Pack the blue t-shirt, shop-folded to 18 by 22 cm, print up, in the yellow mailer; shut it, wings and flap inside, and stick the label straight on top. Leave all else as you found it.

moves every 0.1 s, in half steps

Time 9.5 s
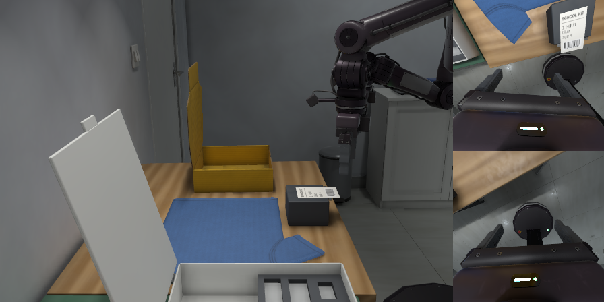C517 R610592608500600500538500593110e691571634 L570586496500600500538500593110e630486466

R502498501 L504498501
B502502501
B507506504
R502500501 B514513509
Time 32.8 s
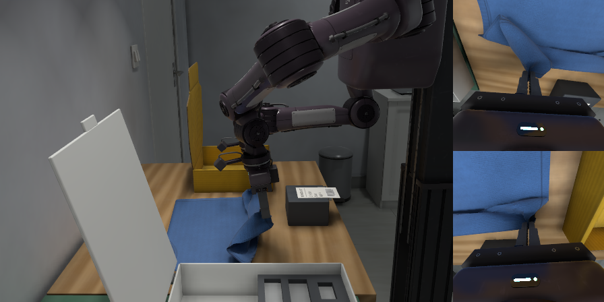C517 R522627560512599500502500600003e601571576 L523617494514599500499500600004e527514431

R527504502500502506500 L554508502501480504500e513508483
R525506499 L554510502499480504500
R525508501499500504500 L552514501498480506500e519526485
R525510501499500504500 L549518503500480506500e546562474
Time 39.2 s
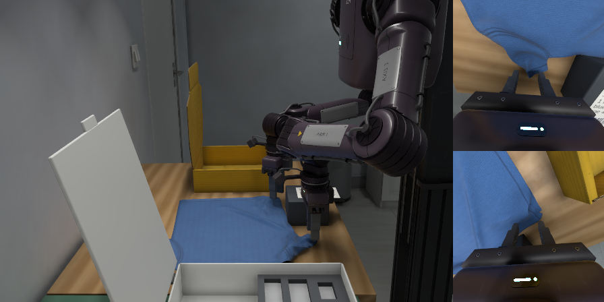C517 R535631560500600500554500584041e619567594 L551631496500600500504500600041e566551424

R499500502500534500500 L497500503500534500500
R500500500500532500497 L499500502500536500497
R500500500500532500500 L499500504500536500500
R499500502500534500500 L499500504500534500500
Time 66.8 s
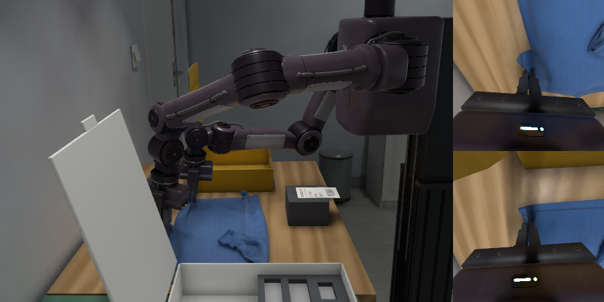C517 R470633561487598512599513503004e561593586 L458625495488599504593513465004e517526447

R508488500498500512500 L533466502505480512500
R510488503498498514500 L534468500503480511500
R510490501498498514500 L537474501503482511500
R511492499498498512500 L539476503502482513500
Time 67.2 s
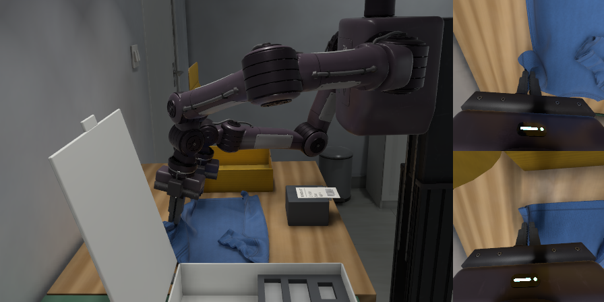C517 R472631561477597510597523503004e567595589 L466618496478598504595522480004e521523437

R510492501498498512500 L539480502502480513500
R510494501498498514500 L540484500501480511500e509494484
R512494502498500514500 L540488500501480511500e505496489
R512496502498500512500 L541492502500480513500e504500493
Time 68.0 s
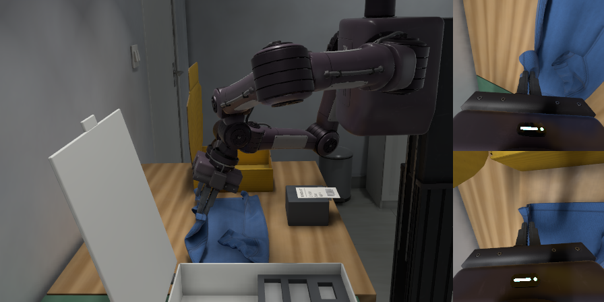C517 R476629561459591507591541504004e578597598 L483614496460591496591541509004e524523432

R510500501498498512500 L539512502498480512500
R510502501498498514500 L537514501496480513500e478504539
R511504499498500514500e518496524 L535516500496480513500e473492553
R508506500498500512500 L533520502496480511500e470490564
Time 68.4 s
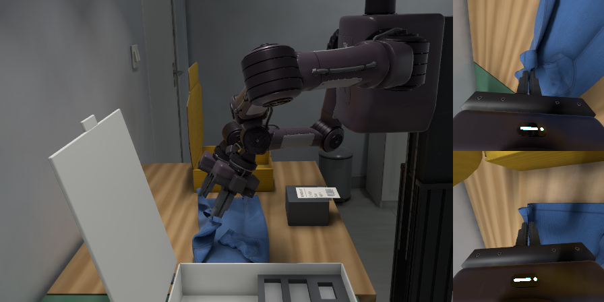C517 R478630560450586506587550504004e583596603 L491618496452587487584550522004e520523440

R508506502498498512500 L532522499495480511500e472498571
R508502500498498512500 L527520500496480511500e475498574
R509506499498500512500 L525526499496482511500e479504577
R509506499498500512500 L521524500495484511500e485504577
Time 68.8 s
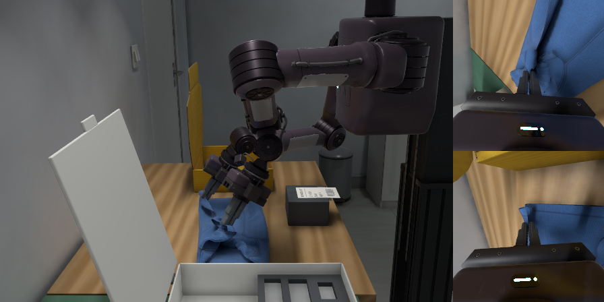C517 R480632561442582504582557504004e586596608 L497623496447582477576557531004e514523456

R504504499499500510500e506494514 L516522501495484509500e488504574
R504506501500500508500 L515522500498486508500e494508561
R504506499500500506500 L511520499498490506500e495512543
R502500499500500506500 L506510500497492503500e498506533
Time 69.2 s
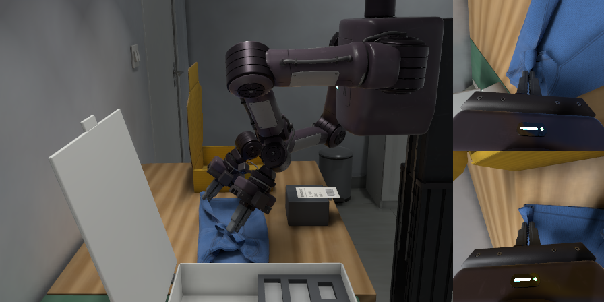C517 R480633561437578504578563504004e587595611 L500628496445578470569563537004e513525470

L507510498497494503500e500508527
Le498504512
R502500499 L502502499
L502500499
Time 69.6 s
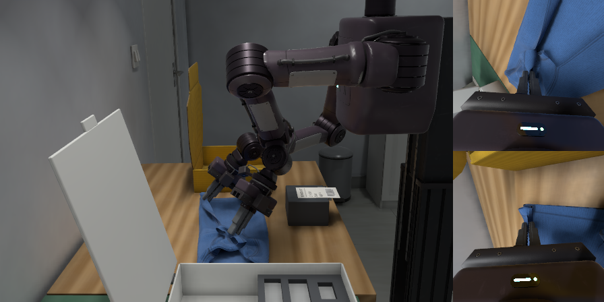C517 R480633561436577504577564504004e587594612 L500629496445577467567564538004e513526473

hold
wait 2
R501498498 L500498500
L498500499
R501498498 L500500500
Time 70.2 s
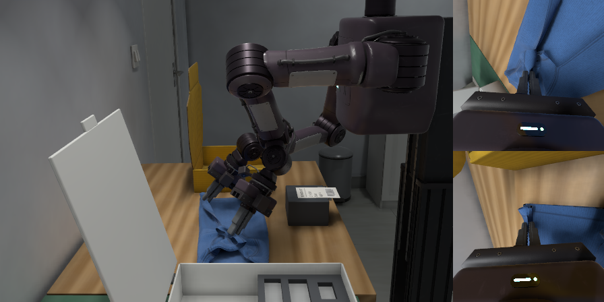C517 R480633561436577504577564504004e587594612 L500630496445577467567564538004e513526473

hold
hold
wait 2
R506498500 L506498500e500496506
R511498499 L510498501e499490516
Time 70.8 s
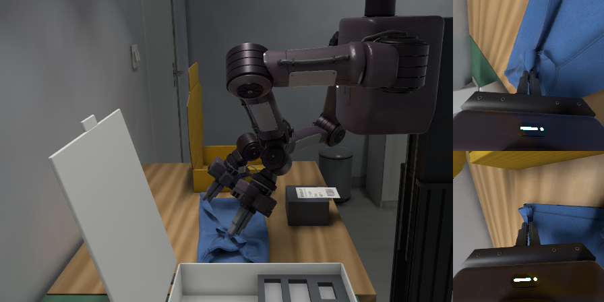C517 R481633560436577504577564504004e587594612 L500630496445577467567564538004e513525474

R513498498 L512498502e500488519
R513498500500500500515 L512498502500500500516e500488519
R509502499 L508502500e501490517
R505504497 L502504499e501492511
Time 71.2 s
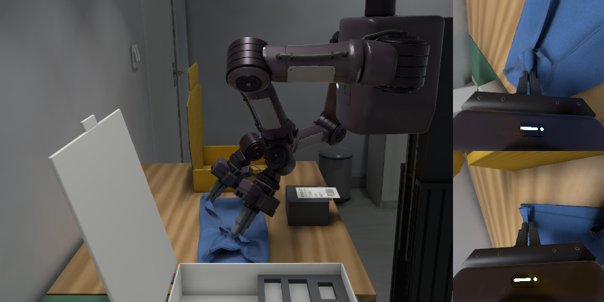C517 R483633560436577504577563504004e588594613 L502630496445577467567564538011e513523478

L501502498e502488513
R502502499 L502502499e502490515
R504500499 L504500499
R509498499 L506498502
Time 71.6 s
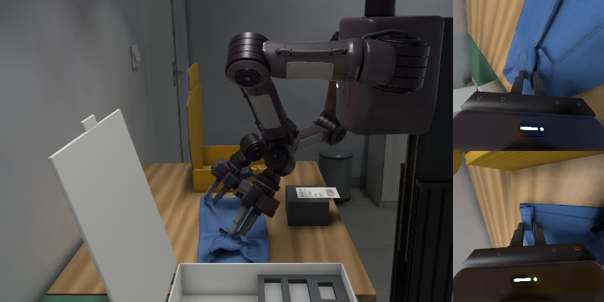C517 R483634560436577504577564504019e588593613 L502630496445577467567564538020e513521481

R515500498500500494500 L512500502504500495500
R517498499500500485500 L515498505507500490500
R521498498500500479500 L517500505508500486500
R525500499501502477500 L521502506510500482500
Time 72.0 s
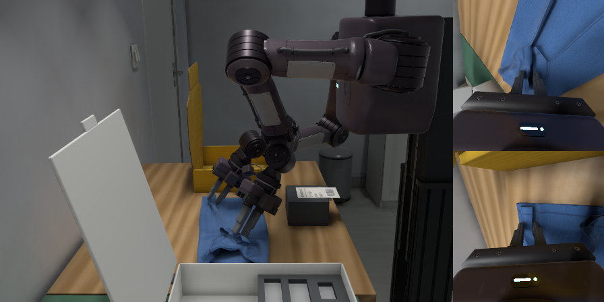C517 R486634560444583504583556504019e590595610 L505630497451582471571557540020e513519477

R527502500499502475500 L521500506512498481500e500490446
R528500498500502473500 L521500506513498479500e502494440
R526500497502500473500 L520500508512500481500e503496449
R525498499501500475500 L520498508512502483500
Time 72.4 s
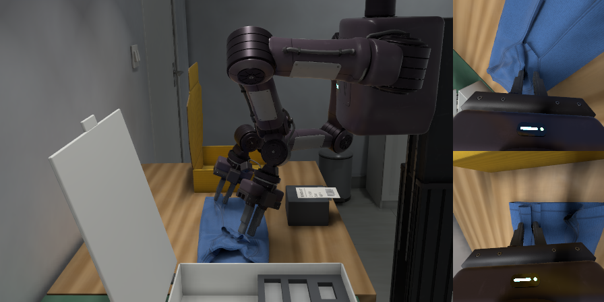C517 R492634560462592505592538503019e590598602 L509631499464591478579542545020e513517465

R525496499499502477500 L521496506510500482500
R527492500501500477506 L519492506510500482506
R527482500501490484500 L506476495510500482500
R527472502499480489512 L491460481509500484511
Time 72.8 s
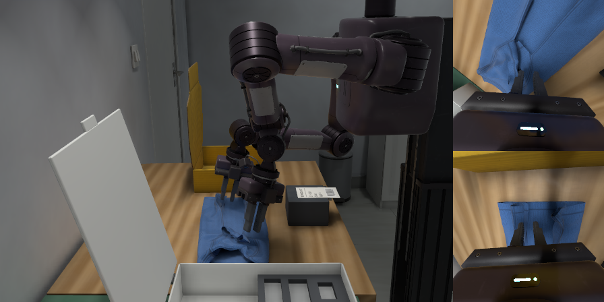C517 R498632560477597504597523506019e590599596 L512628500477596485584527548024e515514455

R530472499498476493500 L483456472509500484500e530478415
R528474498500476494503 L482462471510500482500e533494412
R523478499502476494500 L478468468509498484500
R521482498502474494500 L472472468509498484505
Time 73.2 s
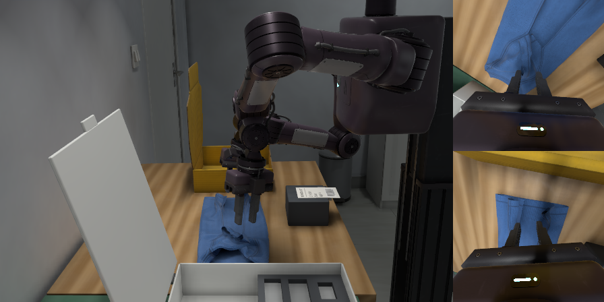C517 R503627560482598500595518524033e594599592 L508620493489599493586513549031e522511437

R521486500504476495500 L468478469508500486500
R519488500503478497503 L470482468508500488500
R515492500503482497500 L477486474505500489500
R510494501501488496500 L482492482504500493500
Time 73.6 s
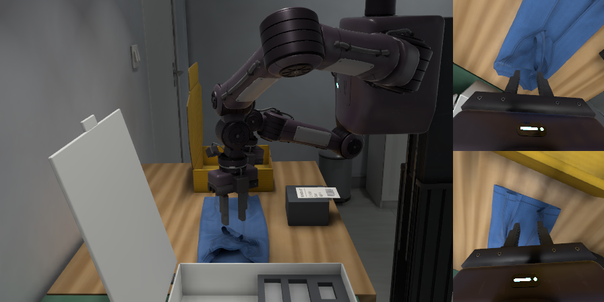C517 R507624560485599499591514540036e595599591 L501616486499600499587501550036e528510429

R506498502501494498500 L490496491
hold
hold
hold
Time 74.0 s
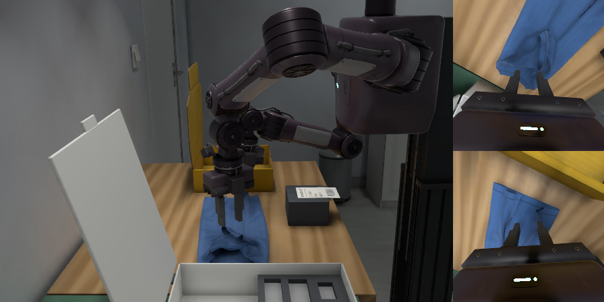C517 R508624560486599499589513543036e596599590 L500615485501600500587499550036e529510428

R502498501
hold
hold
L503500503
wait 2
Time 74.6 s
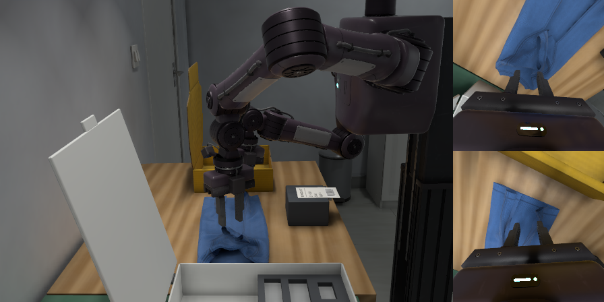C517 R508624560486599499590513542036e596599590 L500616485501600500587500550036e528510428

hold
R502496501 L502494501
R502484501e498490493 L502484501e498484506
R502470501e498472493 L502470501e496468505
R502458501e497460495 L502456501e497460503
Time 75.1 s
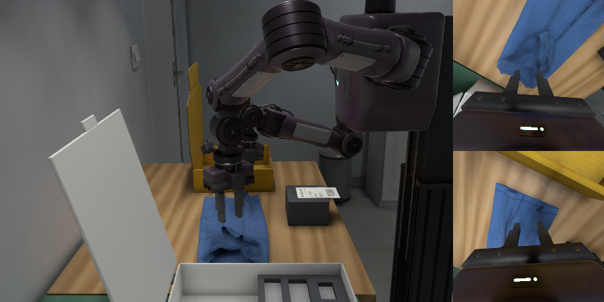C517 R507620560486599499590513542036e595596590 L500612485500600500587500550036e528506428

R502448501e495458496 L502448501e499456502
R502446501e492458498 L502446501e499456502
R502454501e496458499 L502454501e497458503
R501460502e499458498 L502458501e496460505
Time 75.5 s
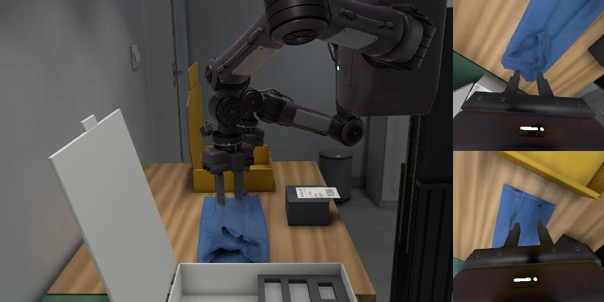C517 R507609560486599499590513542036e595587590 L500601485501600500587500550036e529496428

R501460502e499458498 L502458501e496460505
R502458501e498458499 L504458501e497460503
R504456501e496458499 L504456501e497460503
R504460501e499460498 L502460501e496462505
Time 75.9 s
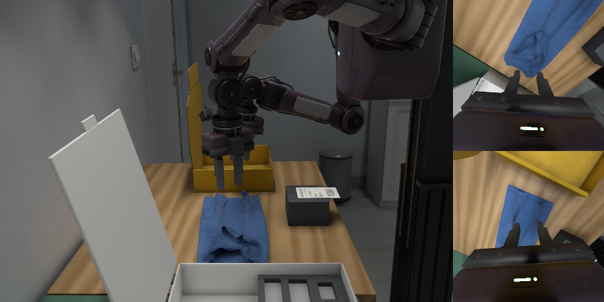C517 R507600560486599499590513542036e595577590 L500592485501600500587500550036e529486428

R502472501e502460499 L501472502e494466506
R502488501 L501488502
hold
hold
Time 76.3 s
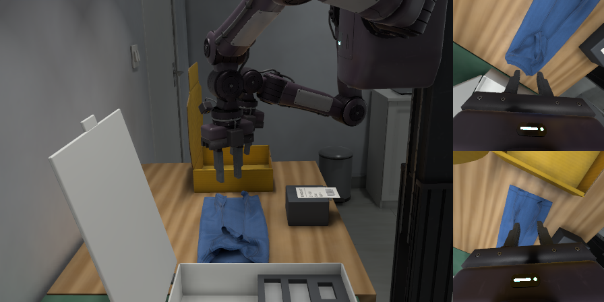C517 R508597560486599499590513542036e596572590 L500588485501600500587500550036e528482429

L502496501
hold
hold
B500500506
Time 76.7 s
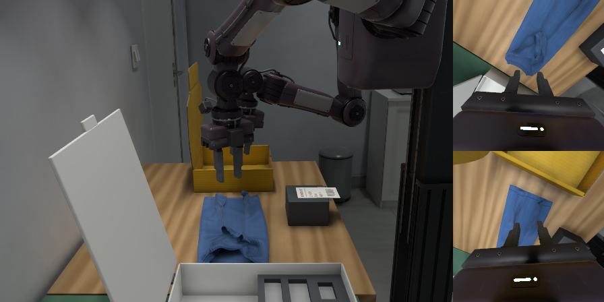C517 R507597560486599499590513543036e596572590 L500588485501600500587500550036e528482428

B500500517
B500500530
B500500541
B500500551
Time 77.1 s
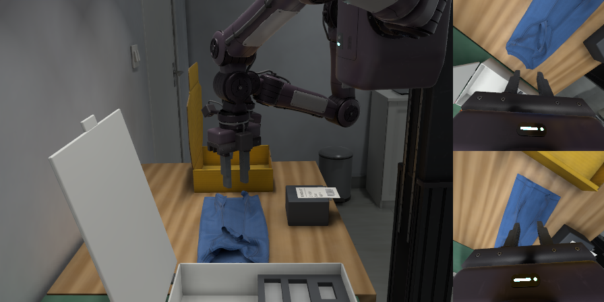C517 R505597549486599497585513552036e591572589 L504588475501600500581500559036e537482422

B500500560
B500500567
B500500572
B500500574
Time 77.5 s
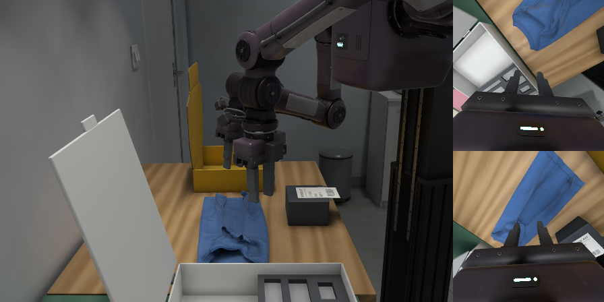C517 R502597527487599495572513568036e578572584 L518588454501600500567500574036e560482410

B500500574
B500500572
B500500568
B500500562
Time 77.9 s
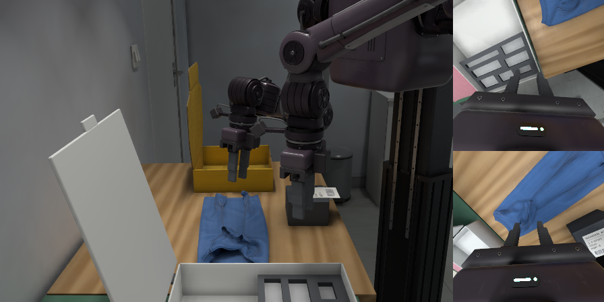C517 R505597504488599492555513582036e566572576 L536588436501600500549500587036e587482402

B500500554
B500500544
B500500532
B500500520
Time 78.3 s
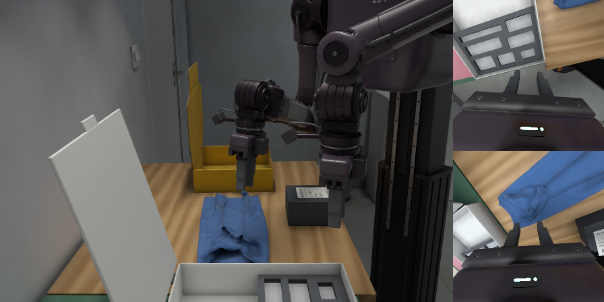C517 R509597491489599491545513588036e560572570 L548588428500600500538500593036e605482400

B500500508
hold
hold
R497502503499494502500 L499500504 B500500501
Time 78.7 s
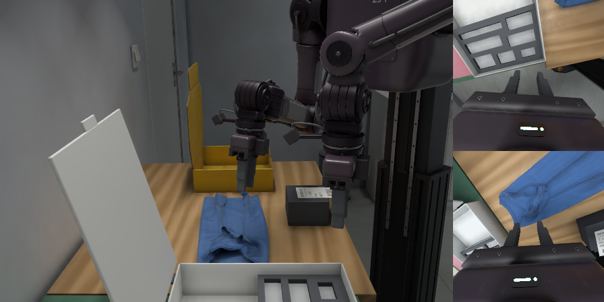C517 R509597491489599490544513589036e559572569 L548588428501600500537500593036e606482400

R495506503501488502500 L498500508500498500500
R491510501503480505500 L496502511
R487514500502474507500 L494502513499498502500
R485516502502470507500 L492504514499496502500
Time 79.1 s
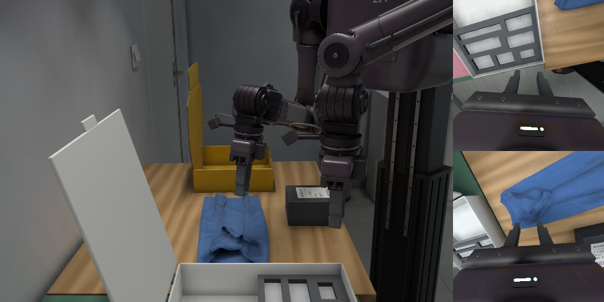C517 R506600490487599490527513595036e560572569 L547589429500600500535500594036e605482401

R485516502502466507500 L493504517499496502500
R485518500501466509500 L493504517
R484518499501466509500 L493504517499496502500
R484516499503466509500 L492506514
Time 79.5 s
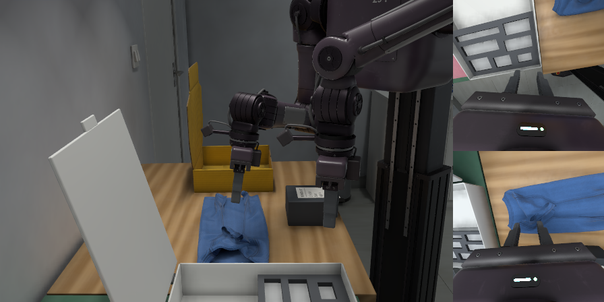C517 R502604490484598488500512599036e561572569 L545590433499600500532501595036e603484401

R486516498504466507500 L491506516502496501500
R484516497502466507500 L493506517
R484514497501466509497 L493506517499496502497
R486514498503466509500 L491506516
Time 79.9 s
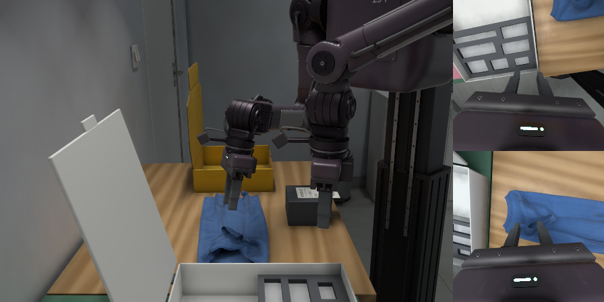C517 R499607489481597486473509596035e561572569 L543592436498600500530500595036e600485402

R486514498504468507500 L493506517499496502500
R486514498502468507500 L493506515
R487512496501466509500 L493508515500496500500
R487512496501466509500 L491508516499496502500
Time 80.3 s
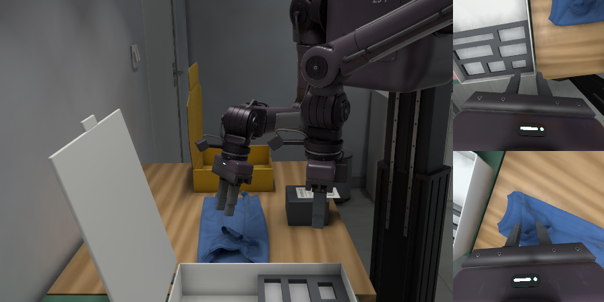C517 R495611488479596483449504586033e560572569 L541594439497600500527501596033e596487403

R487512496502466507500 L491506516
R489510496504466507500 L493506517499496502500
R489510496504466507500 L493508517e483502507
R487510496506464506500 L493508517502496501500
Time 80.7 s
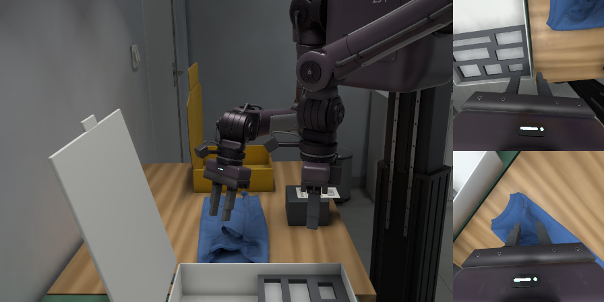C517 R492613487479596480428499569033e559572568 L539596442496600500525501597033e593488405

R489510496508464502500 L493508515501494502500
R487508494508464502500 L493508515499494502500
R488510492508464502500 L493508515499494502500
R487508494509464505500 L493508517501494502500
